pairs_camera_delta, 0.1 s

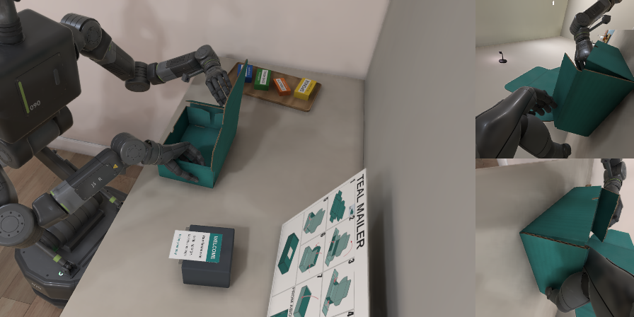R -118 47 1132, 71 65 27, 26 -59 76, 5, tips 15 32 123, 21 52 124, 4 51 125, -13 50 121, -28 51 109. L -43 -181 1299, 49 87 -8, 16 0 99, 66, tips 15 -6 125, 21 -87 125, 4 -87 125, -12 -88 122, -28 -89 109. Base. Camera 1674, 4 -70 -71

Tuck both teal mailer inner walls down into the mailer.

R: position x=-1 y=+8 z=+6 rotation rx=-0.3 ry=+0.3 rz=-0.3 grip=-5 thumb thumb_x=+2 thumb_y=+14 thumb_z=-4 index index_x=-1 index_y=-7 index_z=-3 middle middle_x=+0 middle_y=-4 middle_z=-2 ring ring_x=+1 ring_y=-1 ring_z=+0 little little_x=+0 little_y=+0 little_z=+0 | L: position x=-6 y=+22 z=-15 rotation rx=-4.5 ry=-0.8 rz=+0.8 grip=+1 thumb thumb_x=+0 thumb_y=+0 thumb_z=-1 index index_x=+0 index_y=+0 index_z=+0 ring ring_x=+0 ring_y=+0 ring_z=+0 | base forward=+0 left=+0 turn_left=+0.0
